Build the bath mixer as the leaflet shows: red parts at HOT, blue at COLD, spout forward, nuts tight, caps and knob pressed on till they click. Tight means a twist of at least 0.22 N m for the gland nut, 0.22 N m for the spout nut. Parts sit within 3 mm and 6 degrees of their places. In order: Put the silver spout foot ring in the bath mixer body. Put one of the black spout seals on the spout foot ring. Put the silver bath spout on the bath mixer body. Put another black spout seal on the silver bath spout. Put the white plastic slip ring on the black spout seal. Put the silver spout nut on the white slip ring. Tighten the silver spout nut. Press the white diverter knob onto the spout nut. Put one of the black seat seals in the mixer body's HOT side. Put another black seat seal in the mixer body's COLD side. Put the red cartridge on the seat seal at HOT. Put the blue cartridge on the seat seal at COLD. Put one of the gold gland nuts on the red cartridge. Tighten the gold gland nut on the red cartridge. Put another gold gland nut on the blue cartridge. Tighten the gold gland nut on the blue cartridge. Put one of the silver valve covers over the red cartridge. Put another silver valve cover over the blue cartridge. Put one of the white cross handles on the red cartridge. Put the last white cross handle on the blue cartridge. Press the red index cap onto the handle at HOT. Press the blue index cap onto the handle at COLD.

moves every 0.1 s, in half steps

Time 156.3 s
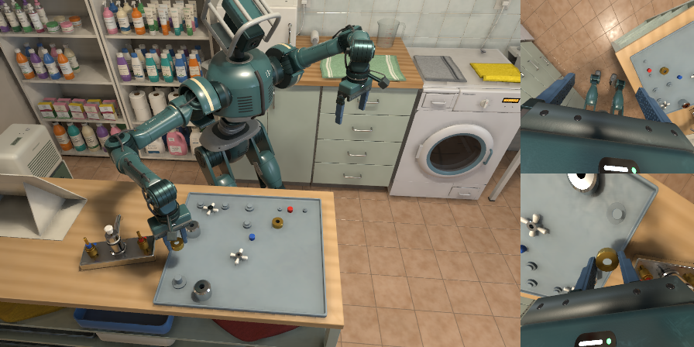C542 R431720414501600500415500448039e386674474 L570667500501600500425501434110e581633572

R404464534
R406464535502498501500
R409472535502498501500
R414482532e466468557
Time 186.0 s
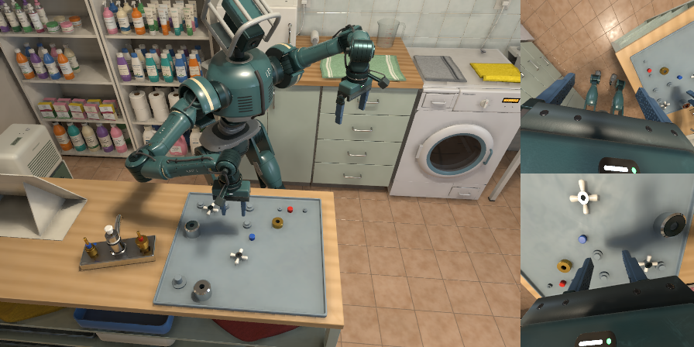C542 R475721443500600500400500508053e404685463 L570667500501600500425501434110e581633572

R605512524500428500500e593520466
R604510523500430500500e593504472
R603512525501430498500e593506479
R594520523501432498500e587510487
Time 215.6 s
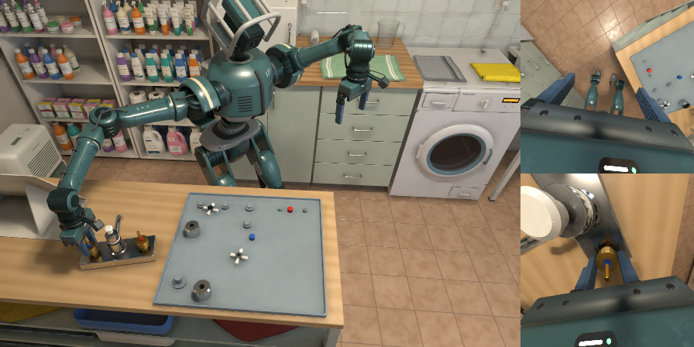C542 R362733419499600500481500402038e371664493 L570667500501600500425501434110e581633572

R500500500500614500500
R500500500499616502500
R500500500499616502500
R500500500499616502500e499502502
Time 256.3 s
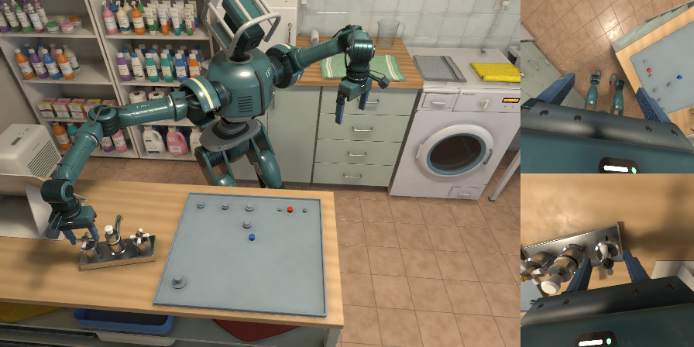C542 R361724419500600500401500487057e371664494 L570667500501600500425501434110e581633572

R500520500
hold
hold
hold
R500500500
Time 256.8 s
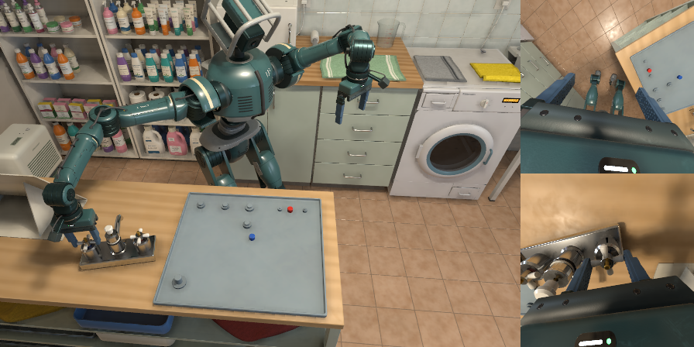C542 R361727419500600500401500487057e371664494 L570667500501600500425501434110e581633572

hold
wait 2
R500502500500500500514
R500500500500500500509
hold
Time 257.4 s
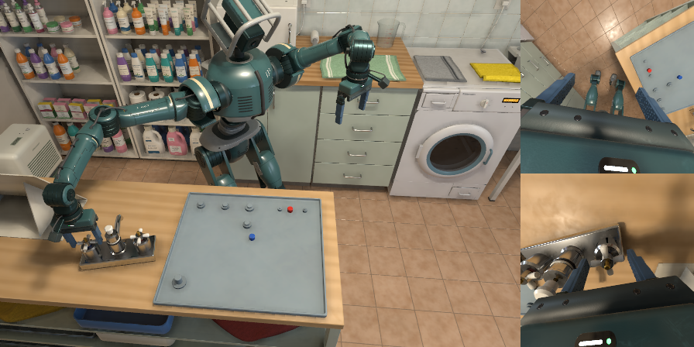C542 R361727419500600500401500486066e371664494 L570667500501600500425501434110e581633572

hold
hold
R500482500
R500458500
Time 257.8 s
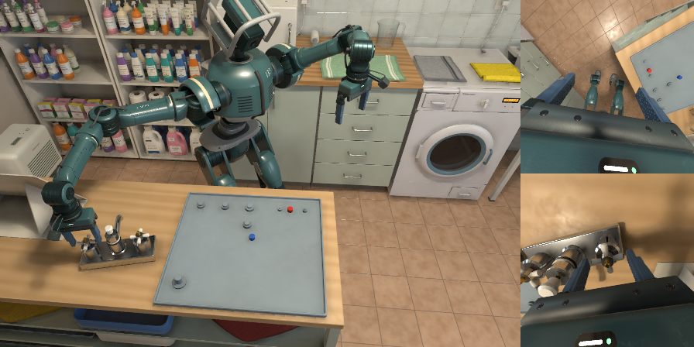C542 R361724419500600500401500486066e371664494 L570667500501600500425501434110e581633572

R509430502500498500500
R522412504500496500500
R547426514500492500500
R575454524500486500500
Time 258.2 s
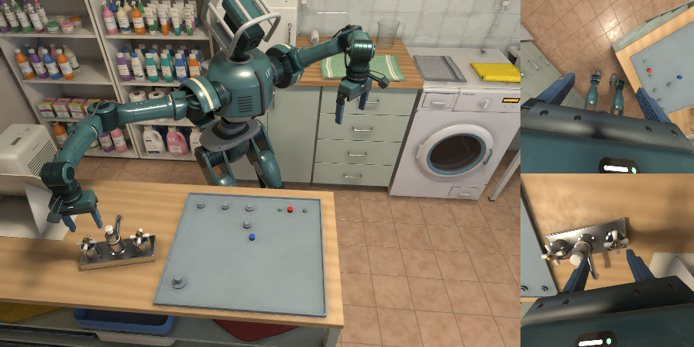C542 R367710421500600500401500483066e370661496 L570667500501600500425501434110e581633572

R595482529500486500500
R602502529503488500500
R606512530501486498500
R608514531501486498500
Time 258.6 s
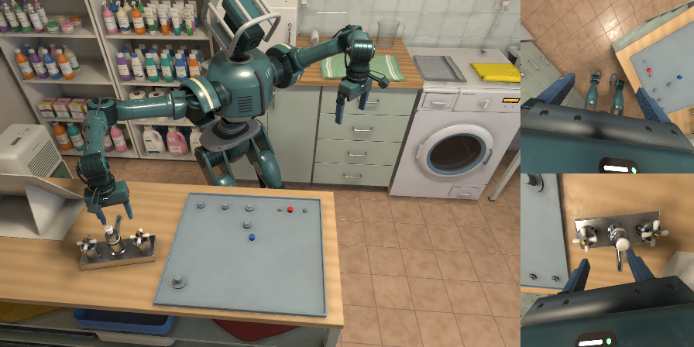C542 R391709428499600500404499472066e369659500 L570667500501600500425501434110e581633572

R605514532501488498500
R605514532501488498500
R605516532501488498500
R605516532501488498500e513522467
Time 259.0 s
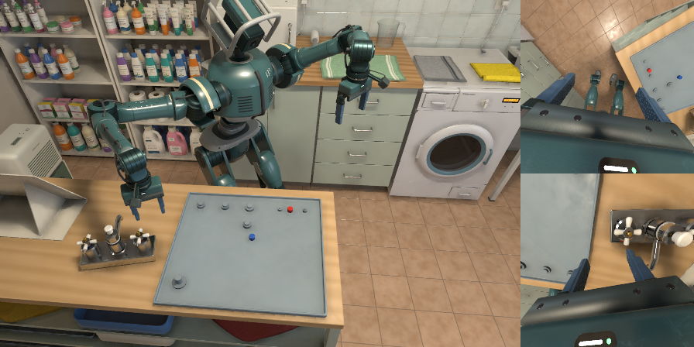C542 R414712435499600500407499464066e370660497 L570666500501600500425501434110e581633572

R605514532500488500500
R603512530500486500500
R603514530501486498500
R603514530501488498500
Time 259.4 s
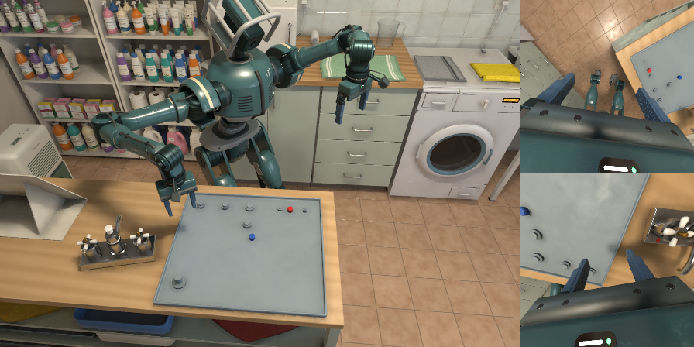C542 R437715442500600500411500454066e375666487 L570667500501600500425501434110e581633572

R603514530501488498500
R603514530500486500500
R603512530500486500500
R602512529500488500500
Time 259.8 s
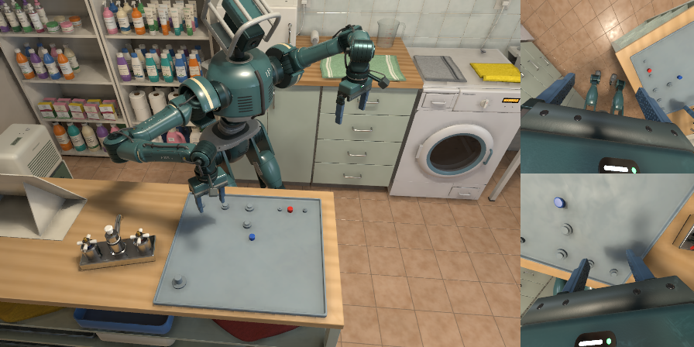C542 R459717449499600500416499446066e387674473 L570667500501600500425501434110e581633572

R606514530500488497500
R606514530500488497500
R602514529500486500500e595532453
R602512529500486500500
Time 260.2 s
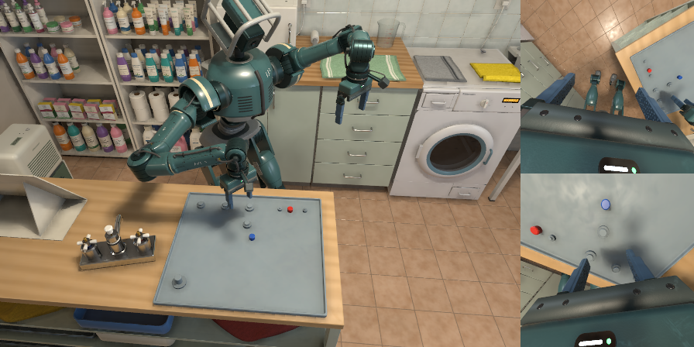C542 R479720455500600500421500439066e407683461 L570667500501600500425501434110e581633572

R603512530500488500500
R603514530501488498500e604508475
R605514532501486498500e602498481
R603512530498488499500e601494488
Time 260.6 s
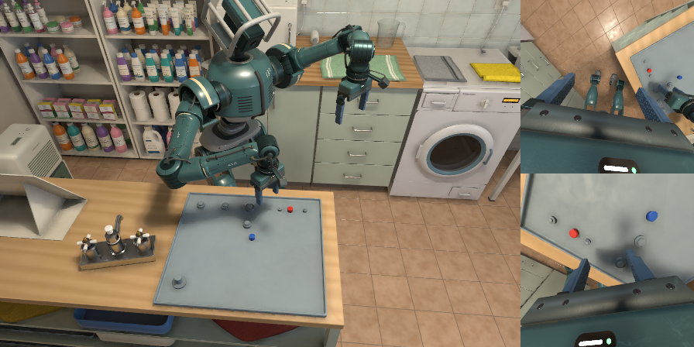C542 R505723463499600500428500431066e430686456 L570667500501600500425501434110e581633572

R597520528498488499500e593490494
R585526524501488498500e580496502
R558530517501492498500
R527530508
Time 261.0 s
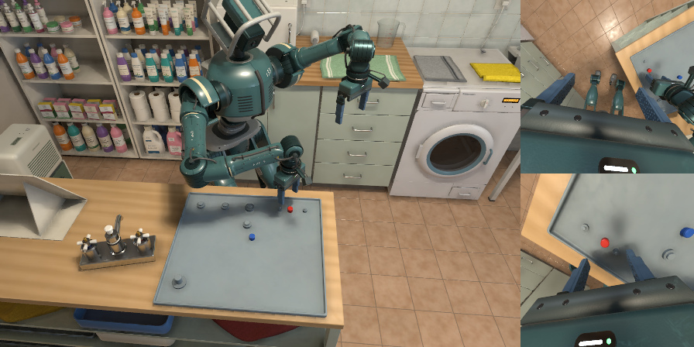C542 R521729468499600500433500426066e447685456 L570667500501600500425501434110e581633572

R507522501
R500512500
R500506500
R500504500
